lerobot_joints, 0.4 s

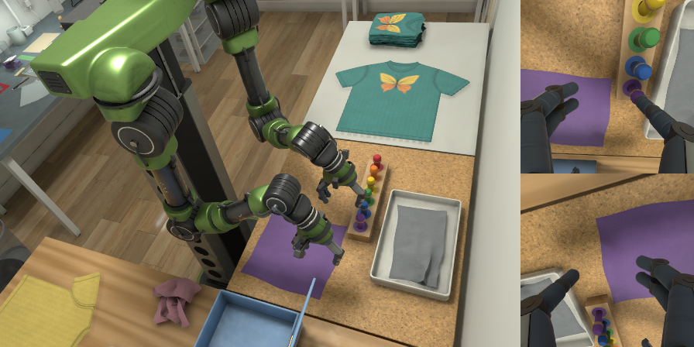R joints -6 -12 137 -9 -85 -168, 412 -205 125, 0 0 -100, -99 15 0, 73, tips 0 -45 146, 12 45 147, -12 45 146. L joints -41 3 121 -24 -91 -149, 423 -19 125, -1 0 -100, 100 -4 -1, 74, tips 0 46 146, 12 -45 147, -12 -45 147. Torso joints 579. Camera 664 -714 1096, -39 56 -73, 91 37 -20
{"right_j1.pos": -5.7, "right_j2.pos": -12.0, "right_j3.pos": 136.6, "right_j4.pos": -8.9, "right_j5.pos": -85.5, "right_j6.pos": -168.3, "right_grip.pos": 58, "right_thumb_x.pos": 0.0, "right_thumb_y.pos": -45.5, "right_thumb_z.pos": 145.8, "right_index_x.pos": 11.5, "right_index_y.pos": 44.7, "right_index_z.pos": 146.7, "right_middle_x.pos": -11.5, "right_middle_y.pos": 44.8, "right_middle_z.pos": 146.4, "left_j1.pos": -41.1, "left_j2.pos": 2.7, "left_j3.pos": 121.3, "left_j4.pos": -23.6, "left_j5.pos": -91.1, "left_j6.pos": -148.8, "left_grip.pos": 59, "left_thumb_x.pos": 0.0, "left_thumb_y.pos": 46.2, "left_thumb_z.pos": 145.7, "left_index_x.pos": 11.5, "left_index_y.pos": -44.7, "left_index_z.pos": 146.7, "left_middle_x.pos": -11.5, "left_middle_y.pos": -44.9, "left_middle_z.pos": 146.8, "t1.pos": 579.2}

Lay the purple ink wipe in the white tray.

{"right_j1.pos": -1.4, "right_j2.pos": -30.1, "right_j3.pos": 144.9, "right_j4.pos": -8.1, "right_j5.pos": -76.4, "right_j6.pos": -168.5, "right_grip.pos": 58, "right_thumb_x.pos": 0.0, "right_thumb_y.pos": -45.8, "right_thumb_z.pos": 145.8, "right_index_x.pos": 11.5, "right_index_y.pos": 45.1, "right_index_z.pos": 146.7, "right_middle_x.pos": -11.5, "right_middle_y.pos": 45.2, "right_middle_z.pos": 146.4, "left_j1.pos": -55.4, "left_j2.pos": -5.0, "left_j3.pos": 125.6, "left_j4.pos": -30.3, "left_j5.pos": -93.7, "left_j6.pos": -137.0, "left_grip.pos": 59, "left_thumb_x.pos": 0.0, "left_thumb_y.pos": 46.5, "left_thumb_z.pos": 145.7, "left_index_x.pos": 11.5, "left_index_y.pos": -45.1, "left_index_z.pos": 146.7, "left_middle_x.pos": -11.5, "left_middle_y.pos": -45.3, "left_middle_z.pos": 146.8, "t1.pos": 579.1}
